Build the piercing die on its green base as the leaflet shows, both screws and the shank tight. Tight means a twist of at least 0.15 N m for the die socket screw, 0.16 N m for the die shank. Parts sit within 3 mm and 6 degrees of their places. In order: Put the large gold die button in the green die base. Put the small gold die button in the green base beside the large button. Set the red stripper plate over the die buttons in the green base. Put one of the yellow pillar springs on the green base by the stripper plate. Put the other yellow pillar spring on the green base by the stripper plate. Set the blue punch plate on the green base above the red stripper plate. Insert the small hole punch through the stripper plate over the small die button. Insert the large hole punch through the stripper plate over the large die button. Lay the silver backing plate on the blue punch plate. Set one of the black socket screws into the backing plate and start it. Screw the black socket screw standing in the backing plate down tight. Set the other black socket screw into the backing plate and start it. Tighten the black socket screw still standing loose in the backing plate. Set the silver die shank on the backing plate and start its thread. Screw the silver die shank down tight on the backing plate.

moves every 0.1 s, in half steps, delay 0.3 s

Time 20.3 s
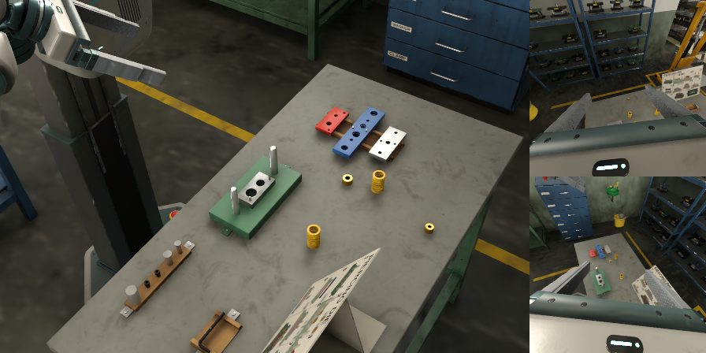C548 R451646456569563536543504410128e360669399 L545651568557551436428493431128e506659684

hold
hold
hold
hold
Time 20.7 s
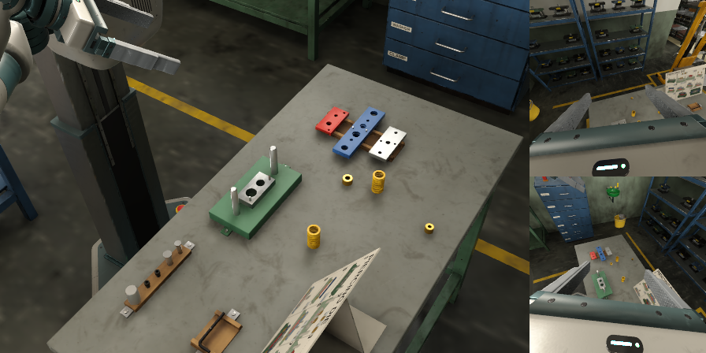C548 R452646459569563536543504410128e362669401 L547650571557552436428493431128e507659686

hold
hold
hold
hold
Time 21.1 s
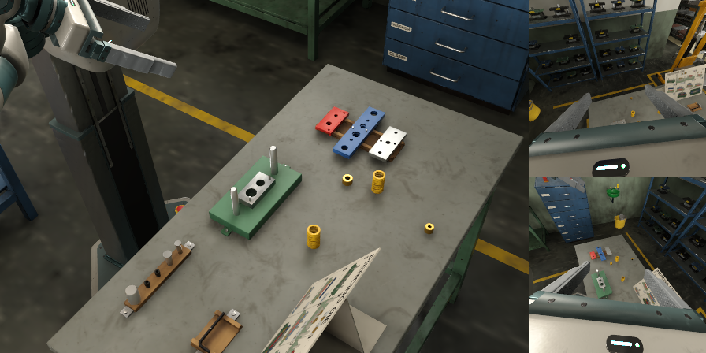C548 R452646459569562536543504410128e363668401 L547650571557552436428493431128e507659687

E494508
E477529
E459553
E450564
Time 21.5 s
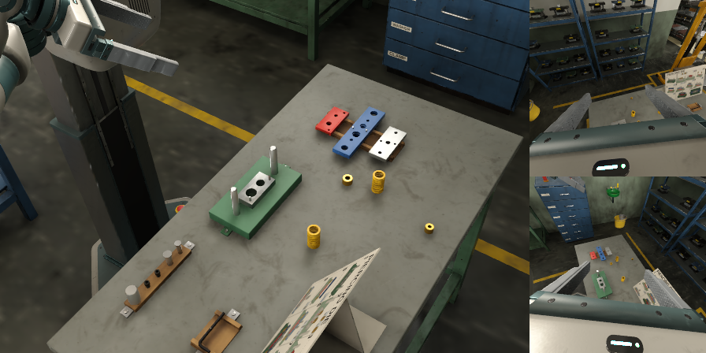C548 R452646459569562536543504410128e362668401 L547650571557552436428493431128e507659687

E459553
hold
hold
hold
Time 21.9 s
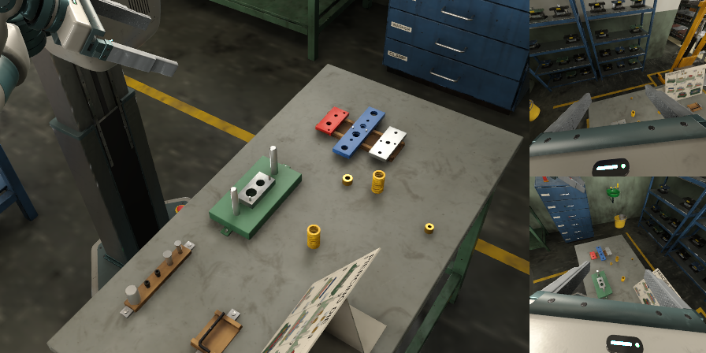C548 R452646459569563536543504410128e362668401 L547650571557552436428493431128e507659687

hold
hold
hold
R509520503 L508516483501502502494
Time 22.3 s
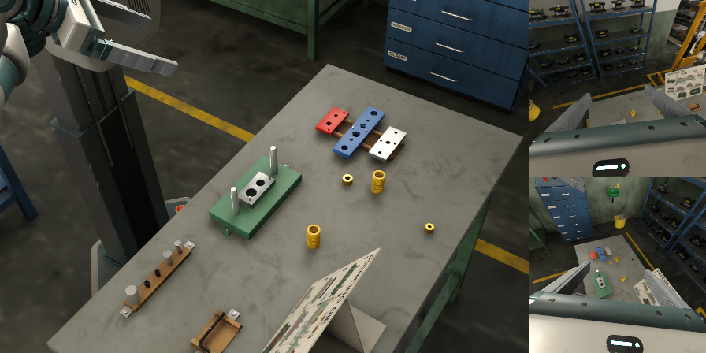C548 R452646459569562536543504410128e362668401 L547650571557552436428493431128e507659687

R520546506 L521534463501504502485
R539580508 L535562437502508506500
R550604508498502501491 L546580420502510506492
R557618511 L547596415504510507500
R557622511498504501490 L546606416503510505492
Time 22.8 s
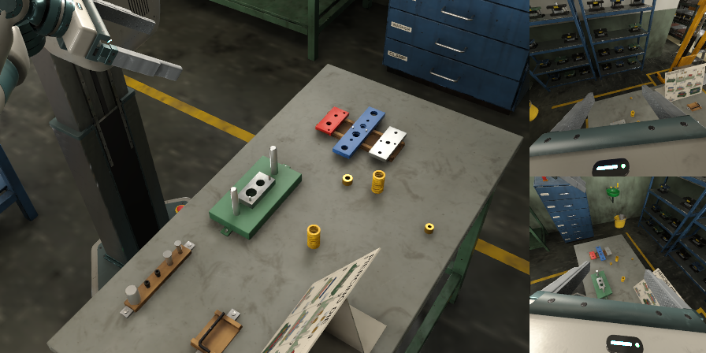C548 R455652459569562536543504410128e362672401 L550655566555553435427493432113e510660684

R555624512498504501500 L540612422505510504500
R554624513497506502490 L533618426505510504492
R554626513 L525622429507512503500e536544446
R555626512498506504491 L519626430507512503492e531546449
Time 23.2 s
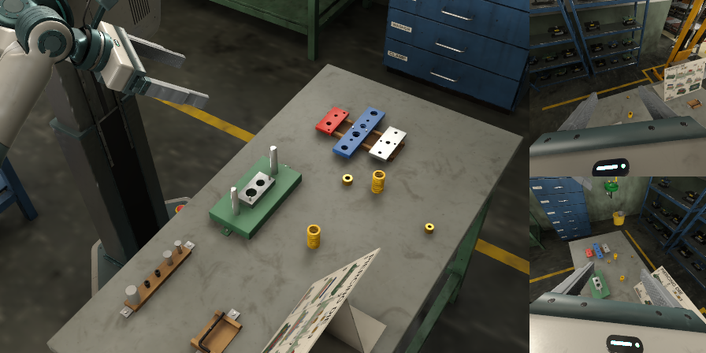C548 R466672460569563534541504409109e363683402 L558672552549556433423491436097e518666675

R555626512498506504500 L514630434508512502500e530546450
R554626510498506504491 L506632436508512502492e525554450
R554626510497506502500 L498636442508514502500e522556453
R554626510497506502491 L491634446508514502493
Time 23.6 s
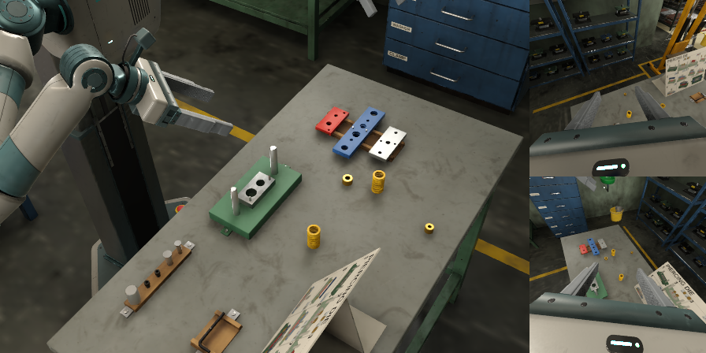C548 R475692462569565531539504408090e367694405 L562692540543560433419492441081e523673667

R554626510497506502500 L483638452510516501500
R554626510497506502490 L476638456510516501493
R554626510497506502500 L469638460510518501500
R554626510497506502491 L464638463510518501492
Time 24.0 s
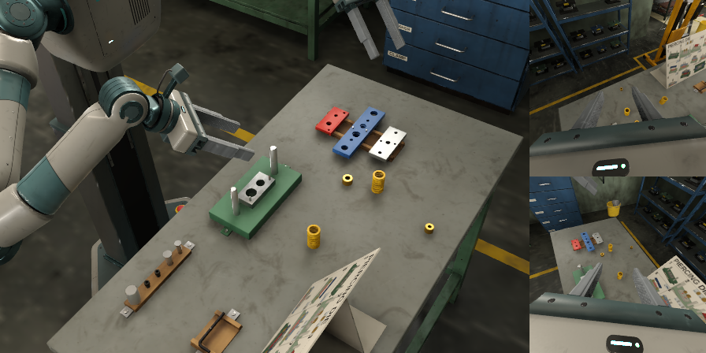C548 R484713464569567529536503407072e371707409 L562715531537564433415494447066e526683660

R554626510498506504500 L458638468511520498500e500556464
R554626510498506504497 L453638471511520498495e499554465
R553628508495508503500 L448638479509520499500e495554470
R553628508495508503500 L448638486509518499500e491558472
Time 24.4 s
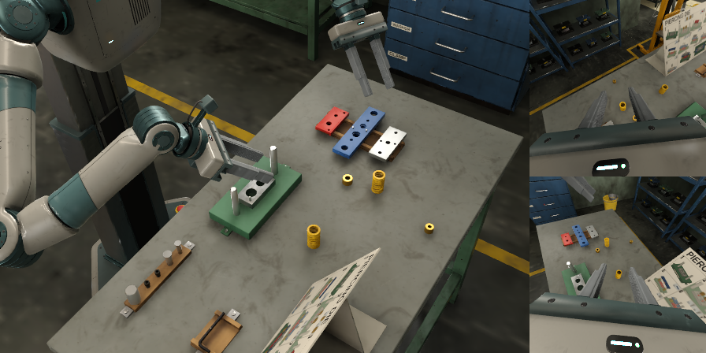C548 R494734465568568526533502406053e375719416 L557737524530568433410496456051e526693654

R553626508497508502500 L448638493507518500500e488558477
R553626508497506502500 L451638498507516500500e485556481
R553624508497506502500 L454634503507514500500
R550620508497506502500 L461628502504514500500
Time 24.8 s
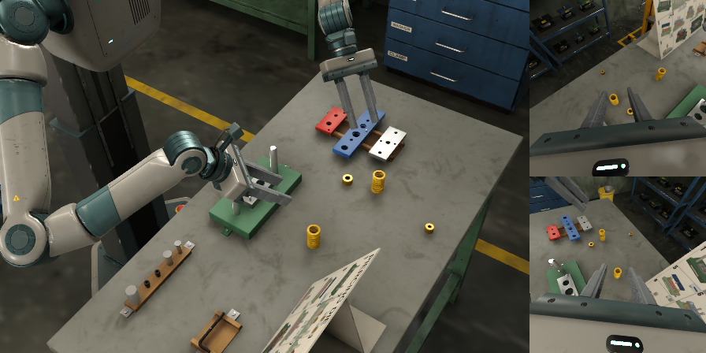C548 R503755467568570522529501404050e380730424 L549760521523571434406499466046e525702650

R543608508497506502500 L470614498504510500500
R535590506 L480596494
R524564504 L490570492
R516544502 L495548492
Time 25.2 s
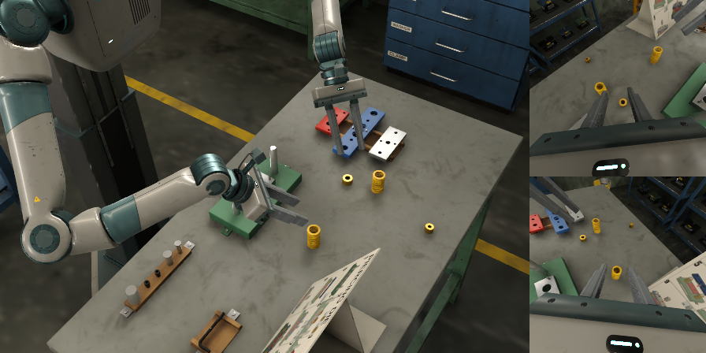C548 R511775468567572519527501404050e385738432 L543782521518573434403500474046e522711647

hold
hold
L499500498
hold
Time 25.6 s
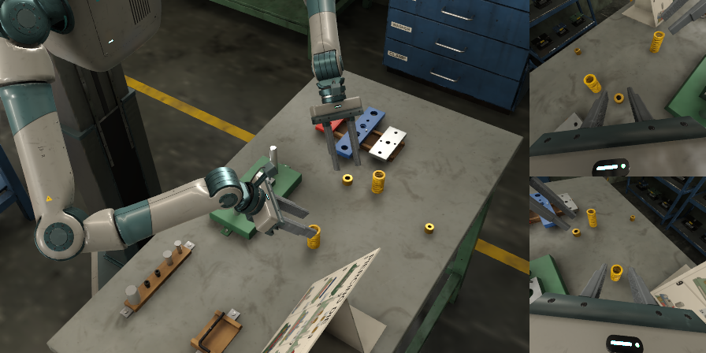C548 R515785469567572518526500403050e387742436 L542792520517574435403500475046e520716644

hold
hold
hold
hold
R497496502 L496496500
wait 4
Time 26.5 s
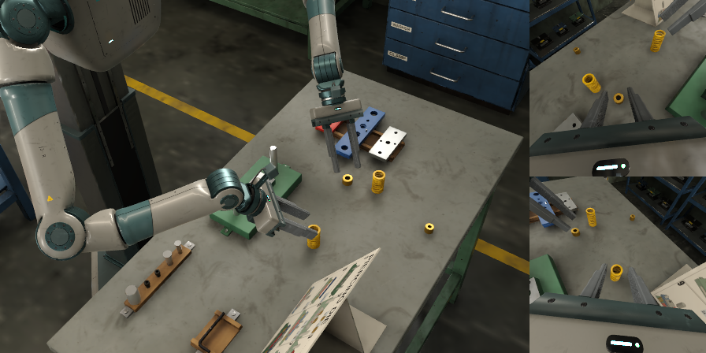C548 R515785469567572518526500403050e387742437 L542792519517574435403500475046e520716644

L500516496e504502488
L502534492
L502542489
L502536492
hold
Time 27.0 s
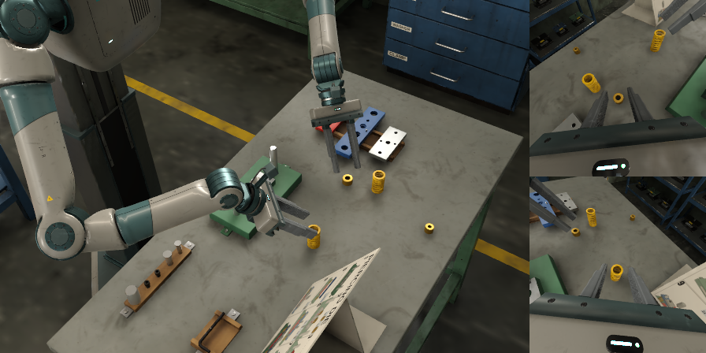C548 R515785469567572518526500403050e387742437 L542794519517574435403500475046e520717643

L499510498
L497502499
hold
hold
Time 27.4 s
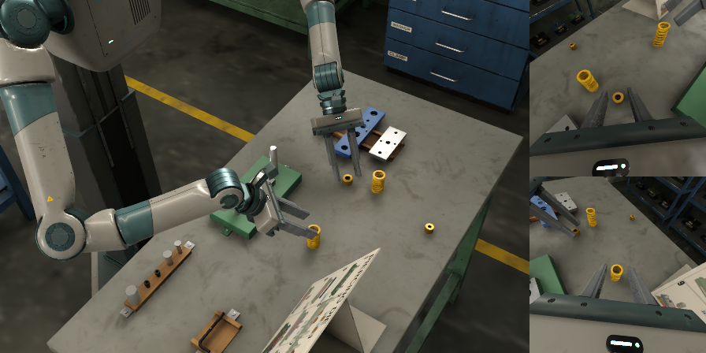C548 R515785469567572518526500403050e387742437 L543799518517574435403500475046e520719641

L498498501500500500471
hold
L498498501
hold
hold
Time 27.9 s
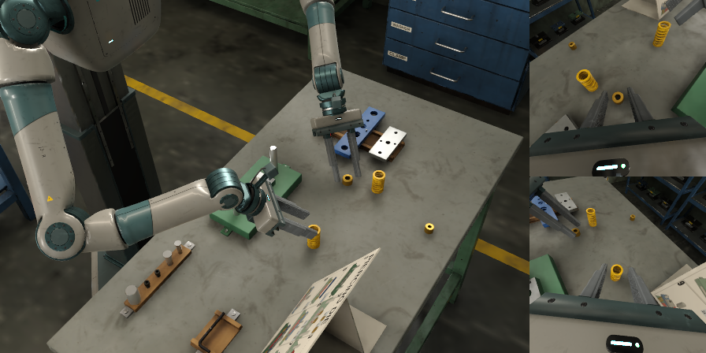C548 R515785469567572518526500403050e387742437 L542799518517574435403500475029e520719641

hold
L483482496500506500500
L464464492500512500500
L433446481500524500500
L407440474500534500500
L387440469500544500500e530458480
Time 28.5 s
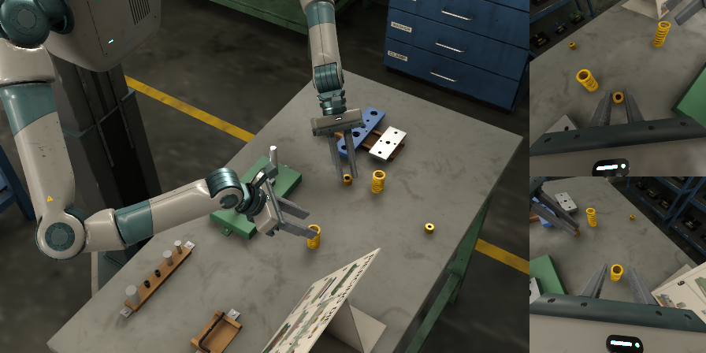C548 R515785469567572518526500403050e387742437 L541798517516574434403500476027e520718641

R497498499 L378444467500548500500e533456474
L374448467500548500500e534458464
L372452468501548502500
L373456470501548502500
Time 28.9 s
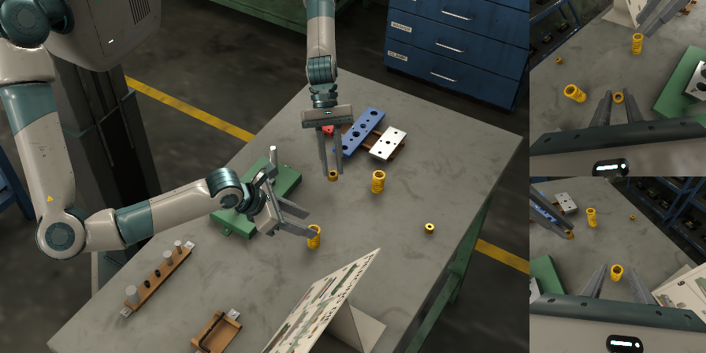C548 R515785469567572518526500403050e387742437 L527789514504574433400500494027e524713640

L373460470501548502500
L372466471498548501500
L372472471498550501500
L378484474500548500500e519488423
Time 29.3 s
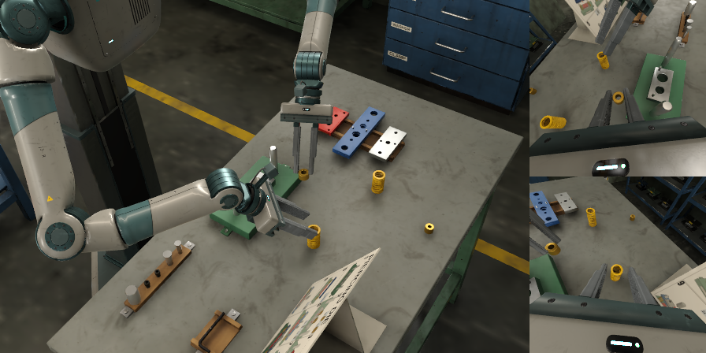C548 R515785469567572518526500403050e387742437 L507782508486574434402500521027e528708633

L387498476500544500500e514492419
L409520480500534500500
L437540488500524500500
L463544495
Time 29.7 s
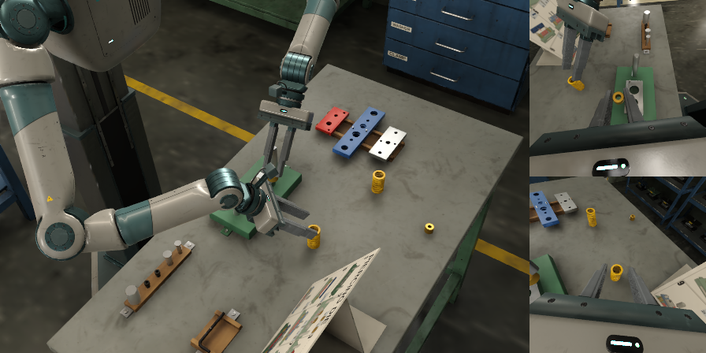C548 R515785469567572518526500403050e387742437 L487778504469574440411500546027e531706622

L483536499
L494520502500502500500
hold
hold
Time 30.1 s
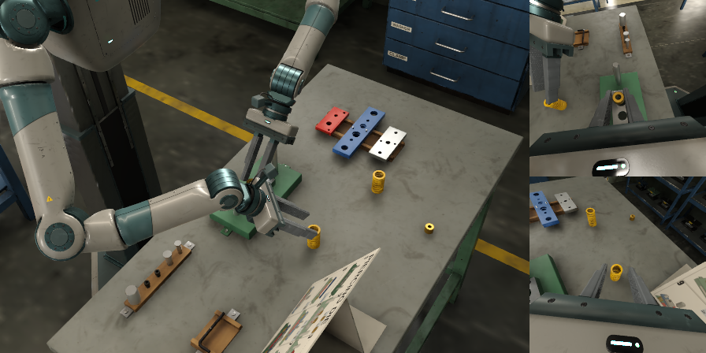C548 R515785469567572518526500403050e387742437 L477784502461574445418500557027e530709615

hold
hold
L497504502
L498512504
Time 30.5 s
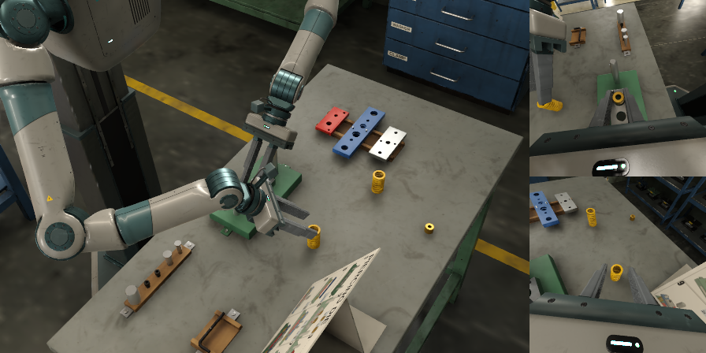C548 R515785469567572518526500403050e387742437 L477786502461574445418500558027e530710615

L498518504
L497518502
L498516501
L498514501
L498510501
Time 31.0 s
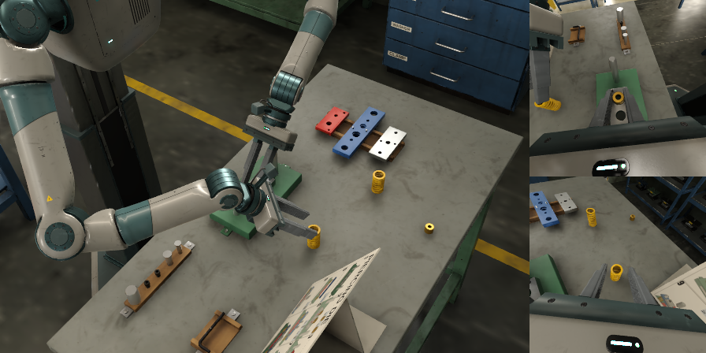C548 R515785469567572518526500403050e387742437 L477788502461574445419500558027e529711615

hold
hold
hold
hold
